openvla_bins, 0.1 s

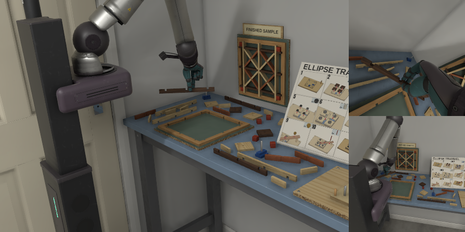R 69 -119 1726, 9 91 40, 18 -41 89, 3, tips 15 37 124, 24 55 126, 7 56 125, -10 42 56, -22 42 51. Base. Camera 1508, -8 -93 -35

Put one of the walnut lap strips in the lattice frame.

131 132 116 129 143 134 0 128 128 128 128 128 128 128 128 128 128 128 128 128 128 128 128 128 128
